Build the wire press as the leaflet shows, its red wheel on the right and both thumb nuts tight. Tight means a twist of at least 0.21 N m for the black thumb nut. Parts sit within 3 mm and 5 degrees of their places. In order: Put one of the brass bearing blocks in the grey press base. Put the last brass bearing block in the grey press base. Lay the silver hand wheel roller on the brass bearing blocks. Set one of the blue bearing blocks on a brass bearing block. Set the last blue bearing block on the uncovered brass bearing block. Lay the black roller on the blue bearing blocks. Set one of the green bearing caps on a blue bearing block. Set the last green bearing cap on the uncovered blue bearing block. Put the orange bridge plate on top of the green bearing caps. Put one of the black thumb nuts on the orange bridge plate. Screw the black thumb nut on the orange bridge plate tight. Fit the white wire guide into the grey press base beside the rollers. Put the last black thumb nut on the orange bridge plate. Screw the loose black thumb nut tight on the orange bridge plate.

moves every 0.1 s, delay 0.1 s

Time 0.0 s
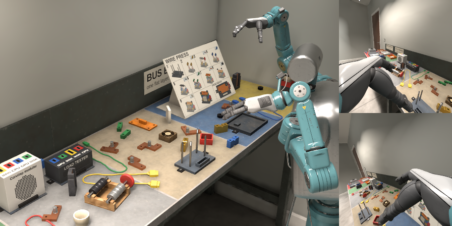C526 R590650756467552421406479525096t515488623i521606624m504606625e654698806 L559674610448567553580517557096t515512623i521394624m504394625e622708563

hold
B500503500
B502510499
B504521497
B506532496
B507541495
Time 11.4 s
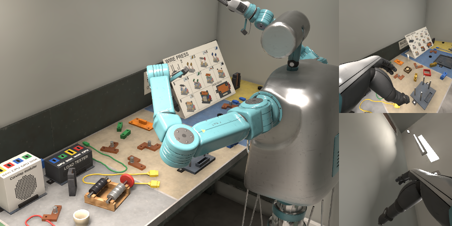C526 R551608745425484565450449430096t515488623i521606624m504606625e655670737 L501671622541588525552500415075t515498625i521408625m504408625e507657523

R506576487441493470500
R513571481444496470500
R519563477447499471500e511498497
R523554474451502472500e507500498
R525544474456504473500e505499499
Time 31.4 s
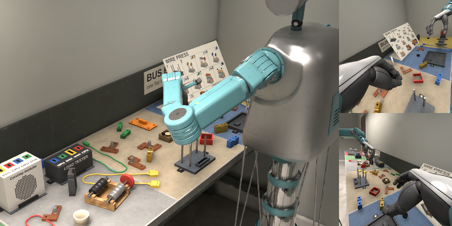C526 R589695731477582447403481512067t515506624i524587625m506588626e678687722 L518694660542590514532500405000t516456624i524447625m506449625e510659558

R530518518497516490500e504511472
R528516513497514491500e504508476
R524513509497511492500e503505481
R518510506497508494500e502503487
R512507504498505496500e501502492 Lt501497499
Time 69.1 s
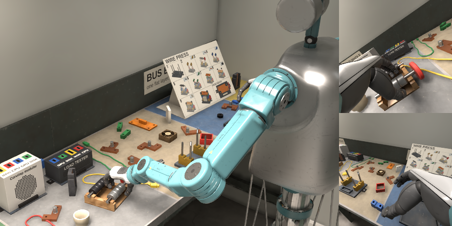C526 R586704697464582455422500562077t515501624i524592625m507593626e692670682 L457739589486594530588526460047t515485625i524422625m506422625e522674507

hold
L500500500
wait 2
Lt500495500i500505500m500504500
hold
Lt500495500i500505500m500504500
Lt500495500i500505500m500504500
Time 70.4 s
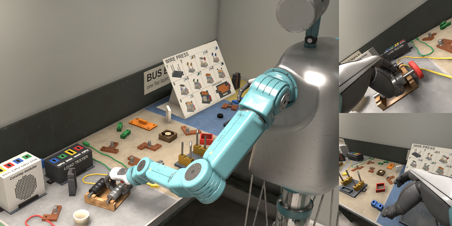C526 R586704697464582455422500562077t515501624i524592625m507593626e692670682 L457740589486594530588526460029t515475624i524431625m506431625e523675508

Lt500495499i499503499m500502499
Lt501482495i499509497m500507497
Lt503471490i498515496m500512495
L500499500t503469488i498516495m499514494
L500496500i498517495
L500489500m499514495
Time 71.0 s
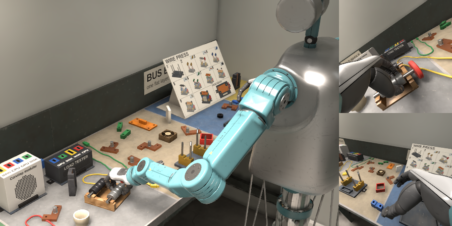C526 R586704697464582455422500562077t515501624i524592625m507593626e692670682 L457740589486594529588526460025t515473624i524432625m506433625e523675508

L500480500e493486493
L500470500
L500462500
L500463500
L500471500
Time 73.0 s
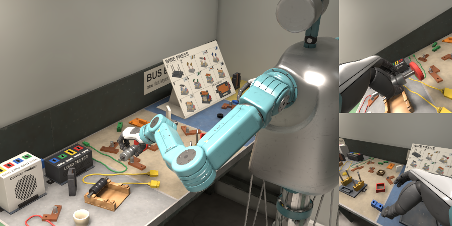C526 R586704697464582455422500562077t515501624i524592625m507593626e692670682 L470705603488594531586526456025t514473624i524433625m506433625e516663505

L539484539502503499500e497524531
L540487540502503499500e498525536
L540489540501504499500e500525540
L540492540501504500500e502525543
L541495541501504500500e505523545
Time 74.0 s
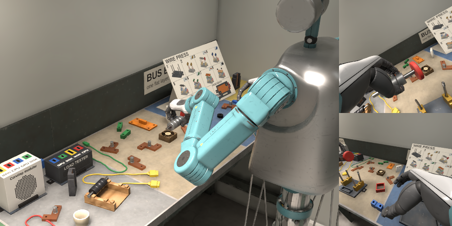C526 R586704697464582455422500562077t515501624i524592625m507593626e692670682 L511700644494593535581525447025t516473624i524433625m507434625e520686546

L526523525501503499500e517511519
L517521517501502499500e513508510
L511516509e508505504
L505509503501501500500
hold
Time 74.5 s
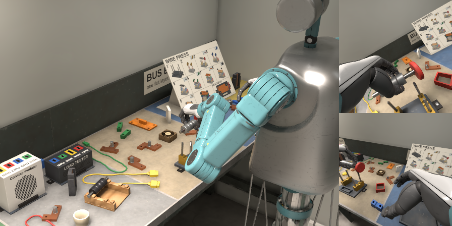C526 R586704697464582455422500562077t515501624i524592625m507593626e692671682 L523710656497593536578525443025t516473624i524433625m507434625e527692555

hold
L500497500
hold
L501498499
L503499498
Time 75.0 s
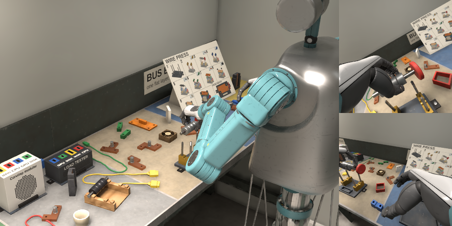C526 R586704697464582455422500562077t515501624i524592625m507593626e692671682 L524711656497593537578525443025t516473624i524433625m507434625e528692555

L505501496500501500500
L508504494
L509509493501502500500
L509514493
L506518495
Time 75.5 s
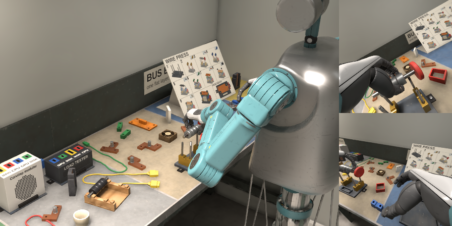C526 R586704697464582455422500562077t515501624i524592625m507593626e692671682 L527715654497593537577526441025t516473624i524433625m507434625e529693552

L504522497500501499500
L502523499
L501523499e504502496
L501520499e503502498
L500517499e503502498
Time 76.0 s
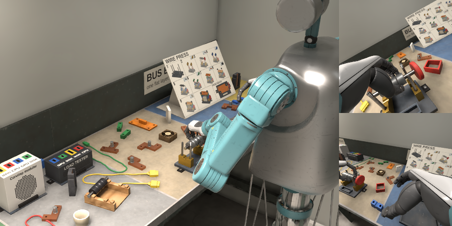C526 R586704697464582455422500562077t515501624i524592625m507593626e692671682 L529727653498593537576525440025t516473624i524433625m507434625e532695548

L500513499e503502499
L500508500e502501500
L501504500e501501500
Le501500500
hold
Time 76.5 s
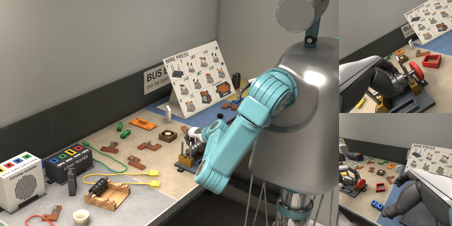C526 R586704697464582455422500562077t515501624i524592625m507593626e692671682 L529733653498593537576525440025t516473624i524433625m507434625e534696548

hold
R500500500
hold
L500498499
L500499499
L500501499
L500503500500500501500
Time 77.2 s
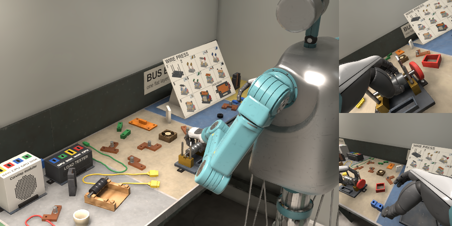C526 R586704697464582455422500562077t515501624i524592625m507593626e692671682 L529734653498593537576525440025t516473624i524433625m507434625e534696548

L500504500
L500504499
L500503499
L500501499
hold
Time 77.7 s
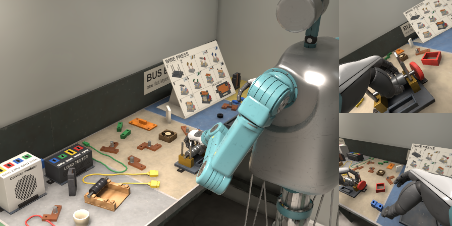C526 R586704697464582455422500562077t515501624i524592625m507593626e692671682 L528737653497593537576526440025t515473624i524433625m507433625e535697547

hold
hold
L500500500t503476492i498512496m499510496
Lt501492498i499504499m500504499
Lt500501500i500499500m500499500
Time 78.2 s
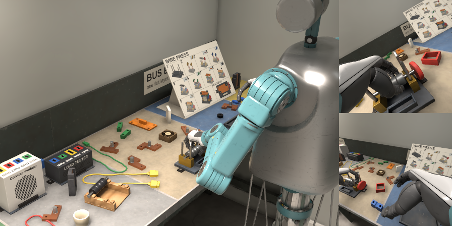C526 R586704697464582455422500562077t515501624i524592625m507593626e692671682 L528737653498593537576526440025t515473624i524433625m506433625e535697547

Lt500501500i500499500m500499500
Lt500501500i500498500m500498500
Lt500501500i500498500m500498500
Lt500506500i500495500m500494500
Lt500509500i500493500m500492500
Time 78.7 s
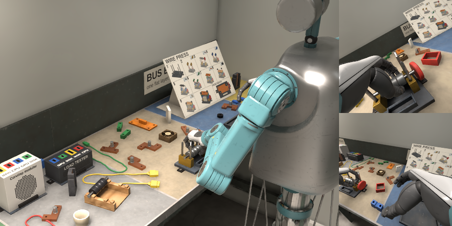C526 R586704697464582455422500562077t515501624i524592625m507593626e692671682 L528737653498593537576526440031t515477624i524430625m507430625e535697547

Lt500506500i500495500m500495500
hold
Lm500499500
L500498500
L500493500t500499500
L500485499
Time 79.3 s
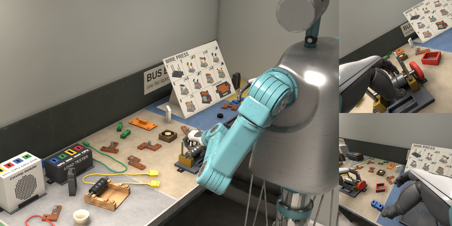C526 R586704697464582455422500562077t515501624i524592625m507593626e692671682 L528737653498593537576526440044t515483624i524424625m507424625e535697547

L500476499
L499465499e488494502
L497457498e485492504
L496453495e484491504
L495452493e485490505
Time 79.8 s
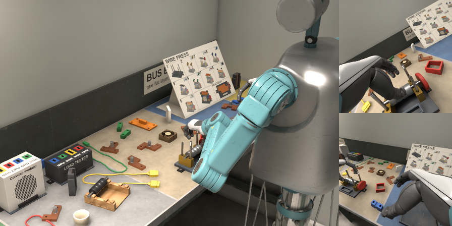C526 R586704697464582455422500562077t515501624i524592625m507593626e692671682 L528722652498593537576526440044t515483624i524424625m507423625e531694548

L494456492e486490504
L493463491e487491503
L493474492e490493500
L494484493e493495499
L496492496e496497499
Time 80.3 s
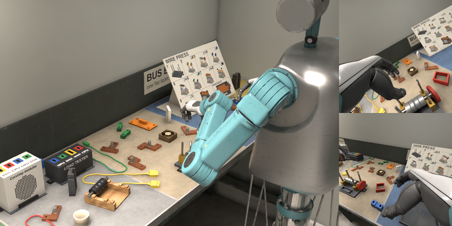C526 R586704697464582455422500562077t515501624i524592625m507593626e692671682 L525702648498593537576526440044t515483624i524424625m507423625e524690549

Le499499500
hold
hold
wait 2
B502502494
B506506483
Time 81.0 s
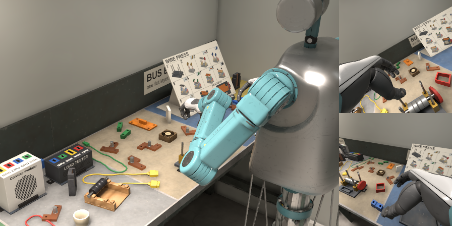C526 R586704697464582455422500562077t515501624i524592625m507593626e692671682 L524700647498593537576526440044t515483624i524424625m507423625e523689549

B510511470
B513516458
B516519448
B519522440
B522524433
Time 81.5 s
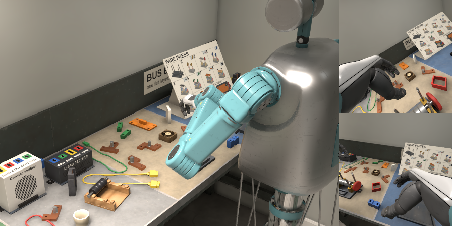C526 R591704698458582460430500572077t515501624i524592625m507593626e694671670 L523700656502593537568526431044t515483624i524424625m507423625e510689559

B524526428
B525527425
B525527423
B524527424
B523526428
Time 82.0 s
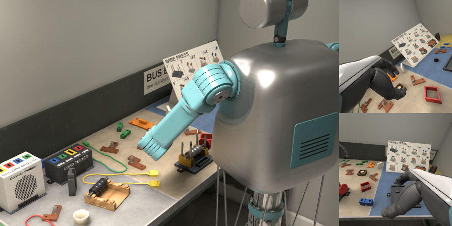C526 R603704699449582473453500588077t515501624i524592625m507593626e695671643 L526700677512593535547526415044t515483624i524424625m507423625e487689587

B521524434
B519521440
B516518449
B513515459
B509511470
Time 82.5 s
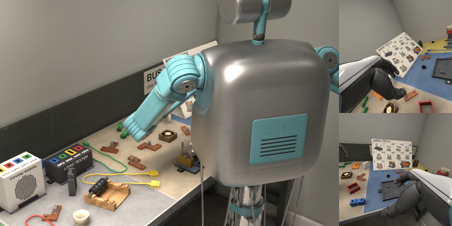C526 R614704696444582486475500597077t515501624i524592625m507593626e689671620 L534700694520593531525526407044t515483624i524424625m507423625e474689616

B506506482
hold
hold
hold
hold
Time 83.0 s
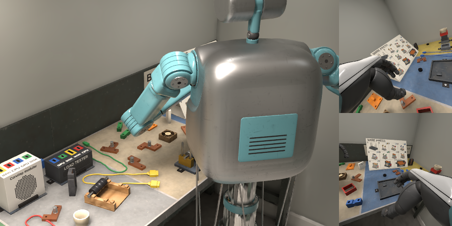C526 R616704696443582489481500598077t515501624i524592625m507593626e687671615 L537700698522593530519526405044t515483624i524424625m507423625e472689624

hold
hold
hold
hold
L496498502500498500500t500504500i500496500m500496500
L491496505500496500500t500510500i500490500m500491500
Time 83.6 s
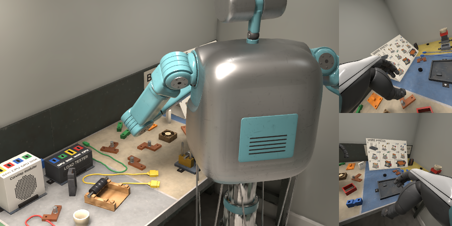C526 R616704696443582489481500598077t515501624i524592625m507593626e687671615 L536700698522593530519526405044t515483624i524424625m507423625e472689624

L480495506499491499500t500515500i500485500m500486500
L469495506498487499500t500513500m500488500
L458496501498484499500
L451498496499482499500e482496486
L448501491499481498500e480495481
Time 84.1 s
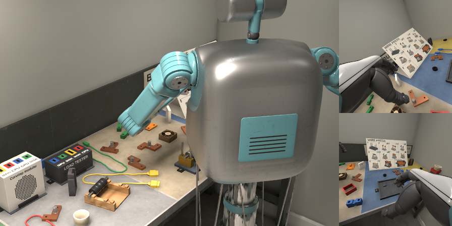C526 R616704696443582489481500598077t515501624i524592625m507593626e687671615 L521698700518593532539523411075t515498624i524409625m507408625e470688622

L447503488498480498500e481496478
L448504486498480498500e482496476
L449505484499480499500e482495475
L449506483499481499500
L449507482499481498500
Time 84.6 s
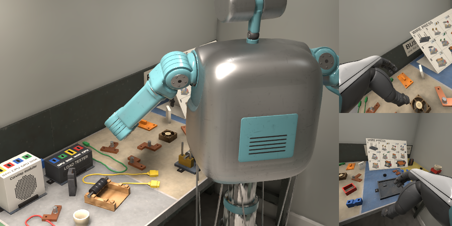C526 R616704696443582489481500598077t515501624i524592625m507593626e687671615 L494699693509593535568519430076t515499624i524408625m507408625e459686611

L450507481499480498500
L451508481499480498500e486491476
L451508480499480498500e485489476
L450508480500481498500
L451508479500481498500
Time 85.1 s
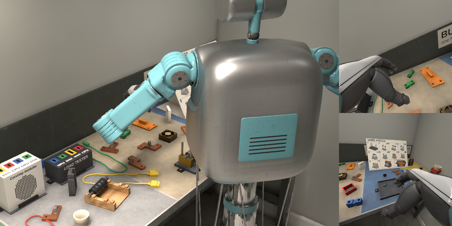C526 R616704696443582489481500598077t515501624i524592625m507593626e687671615 L467703683501594535589515457076t515499624i524408625m507408625e451681597

L451509479500480498500
L451509478500480499500e492489480
L452509478500481499500e493489481
L452509477500481498500e496491483
L452510477500480498500e497493484
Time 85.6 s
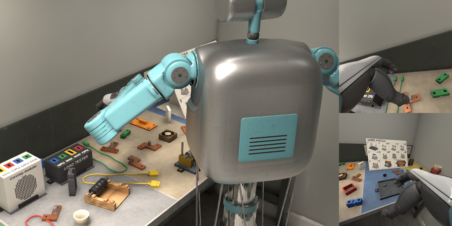C526 R616704696443582489481500598077t515501624i524592625m507593626e687671615 L441708672493594535599511490076t515499624i524408625m507408625e447676585

L453511476501480498500e499495487
L453511476501480498500e500497488
L454511475501480498500e501499490
L454511475501481499500e502500493
L455512474501481499500e502501495
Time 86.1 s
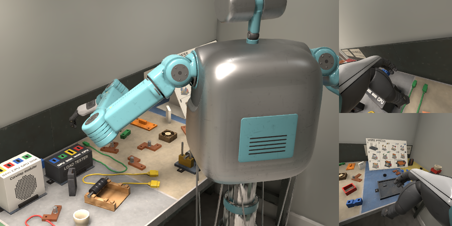C526 R616704696443582489481500598077t515501624i524592625m507593626e687671615 L417713660485593532596507526076t515499624i524408625m507408625e446673578

L455512474501481499500e502501498
L456513473501480499500e502502500
L457513472502480499500e502502502
L459514470502480499500e501503502
L461515468502481499500e501503503
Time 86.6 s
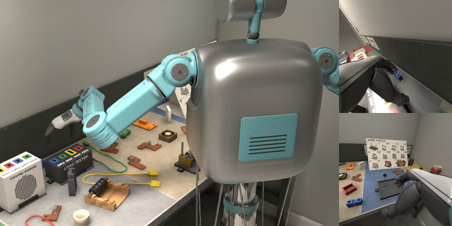C526 R616704696443582489481500598077t515501624i524592625m507593626e687671615 L393720646477593528582503557076t515499624i524408625m507408625e447674577

L467516468501482500500e502503503
L473515470501484500500
L482513475501487500500
L490510482501491500500
L496505491
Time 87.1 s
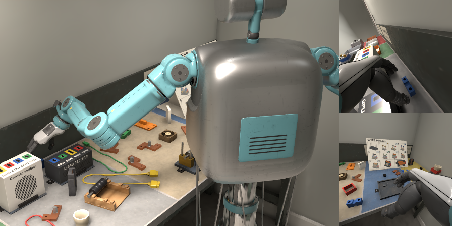C526 R616704696443582489481500598077t515501624i524592625m507593626e687671615 L379728631471593523563500578076t515499624i524408625m507408625e448675578

hold
hold
hold
L499504501
L498509503
L496516506
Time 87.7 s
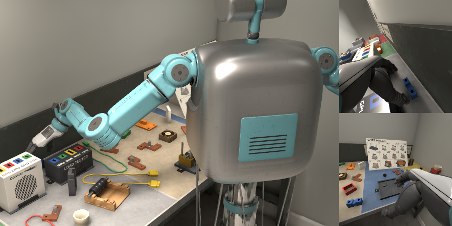C526 R616704696443582489481500598077t515501624i524592625m507593626e687671615 L378729629471593523561500579076t515499624i524408625m507408625e448676578

L493521508
L492525508
L493524507
L495518505
L497511503
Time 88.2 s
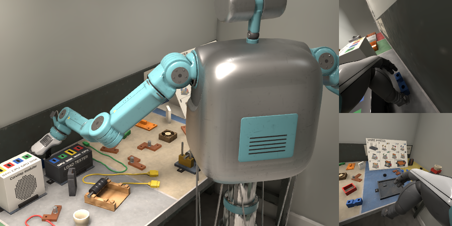C526 R616704696443582489481500598077t515501624i524592625m507593626e687671615 L374740633471593523561500579076t515499624i524408625m507408625e450679587

hold
hold
L500500500
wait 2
Lt500494500i500505500m500505500
hold
Lt500494500i500505500m500505500
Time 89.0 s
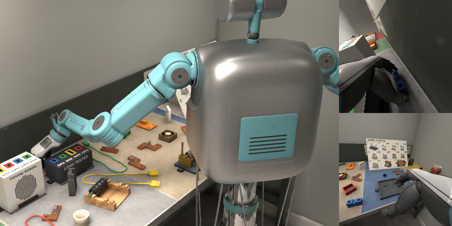C526 R616704696443582489481500598077t515501624i524592625m507593626e687671615 L374742634470593523561500579074t515498624i524409625m507409625e450680589

Lt500495500i500505500m500505500
Lt500495500i500505500m500505500
Lt500495500i500505500m500505500
Lt500495500i500505500m500505500
Lt500501500i499500500m500501500
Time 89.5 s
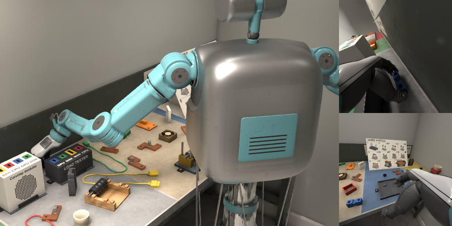C526 R616704696443582489481500598077t515501624i524592625m507593626e687671615 L374742634470593523561500579058t515490624i524417625m507417625e450680589

Lt501490500i499504500m500503500
Lt501480498i499509499m499508499
Lt502472495i499513498m499512497
hold
L500499500t502473495i499515498m500514497
L500496500
L500488500
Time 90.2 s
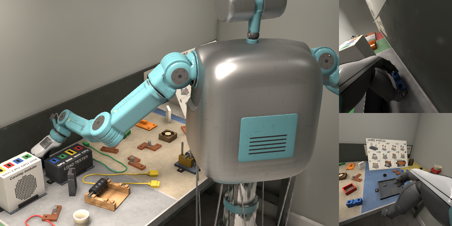C526 R616704696443582489481500598077t515501624i524592625m507593626e687671615 L374742634471593523561500579054t515488624i524418625m506418625e450680589

L500479501e493492491
L504471503500502500500
L510465508500505500500
L518466515500509500500
L526472522500513500500
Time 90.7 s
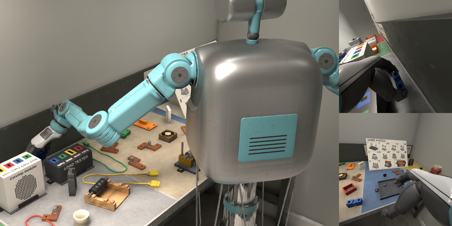C526 R616704696443582489481500598077t515501624i524592625m507593626e687671615 L376731635471593524564500577054t515488624i524419625m507419625e447676584

L533478527499517500500
L538481529500519500500e499496490
L540483529500519500500e499495492
L541485529500519500500e498496495
L541485529500519499500e498497498
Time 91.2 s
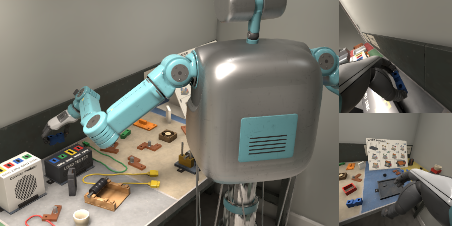C526 R616704696443582489481500598077t515501624i524592625m507593626e687671615 L393719649478593531583501556054t515488624i524419625m507419625e447674578

L542486528500520499500e498498500
L542485527500520499500e498497502
L543486526500520500500e497497504
L543486526501519500500e497498506
L544487525501519499500e497499509
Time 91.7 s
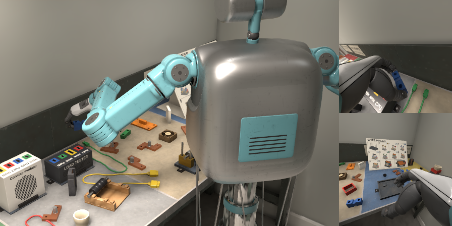C526 R616704696443582489481500598077t515501624i524592625m507593626e687671615 L416711663490593536597501523054t515488624i524419625m507419625e446673579

L545487525500519499500t501473495e498500511
L545488524500520499500e499501513
L545488523500520500500e500503515
L546489522500519500500e500504517
L547489521500519499500
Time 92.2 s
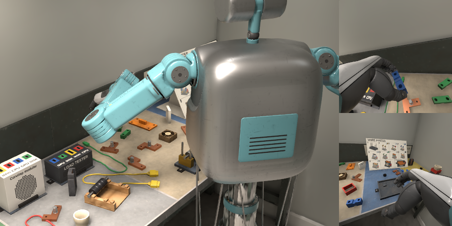C526 R616704696443582489481500598077t515501624i524592625m507593626e687671615 L440705675503593537599501489054t515488624i524419625m507419625e445673585

L547490521500520499500
L548491520501520499500
L548491519501519500500
L549491518500519500500
L549492517500519499500e509507526
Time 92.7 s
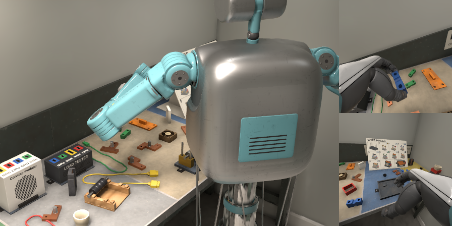C526 R616704696443582489481500598077t515501624i524592625m507593626e687671615 L465700686516593534590501456054t514488624i524419625m507419625e448678596

L550493516500520499500e510506526
L550493515500520499500e512507526
L550494514500519500500e515507527
L550495513501519500500e516507527
L551495512501519499500e517506526
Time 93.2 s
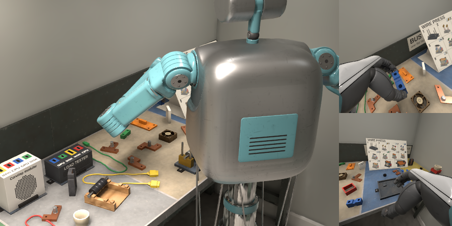C526 R616704696443582489481500598077t515501624i524592625m507593626e687671615 L491696694526593526569500428054t514488624i524419625m507419625e454682610

L552496511500520499500
L552497510500520500500
L552498508500519500500
L550499506500518499500
L547499505500517499500
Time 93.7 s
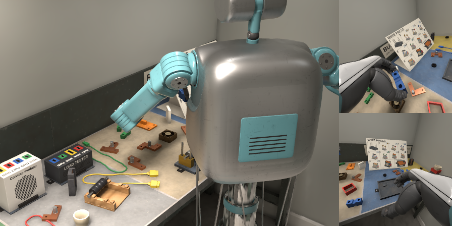C526 R616704696443582489481500598077t515501624i524592625m507593626e687671615 L519695698533593515540501408054t514488624i524419625m507419625e465684624

L539500504500514500500
L529500502500511500500
L517500501500507499500
hold
L501499500
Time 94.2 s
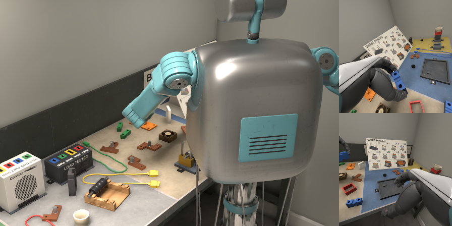C526 R616704696443582489481500598077t515501624i524592625m507593626e687671615 L537695700536593507518500402054t514488624i524419625m507419625e473685631

hold
hold
B500500501
B497499506
B493497517
B489496529
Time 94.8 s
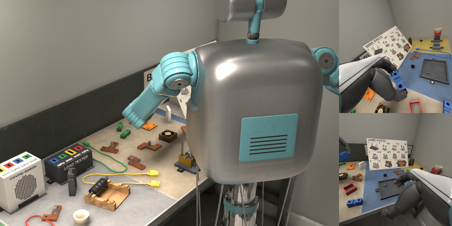C526 R615704696444582488480500598077t515501624i524592625m507593626e687671616 L536695699537593507519500402054t514488624i524419625m507419625e473685630

B484494541
B480492551
B477490560
B474489567
B472488572
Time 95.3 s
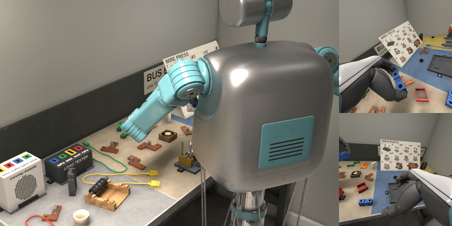C526 R602704694447582478462500593077t515501624i524592625m507593626e687671627 L524695682535593514537500407054t514488624i524419625m507419625e474685606

B471488575
B471488576
B471487576
B472488573
B474489568
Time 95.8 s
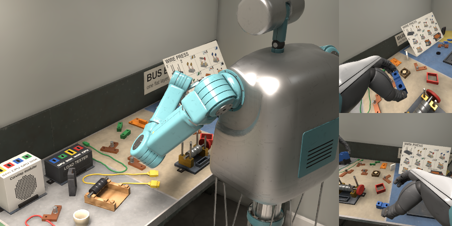C526 R583704686455582464437500578077t515501624i524592625m507593626e684671646 L511695653530593523562500421054t514488624i524419625m507419625e485685566

B477490561
B480491553
B483493544
B487495533
B492497521
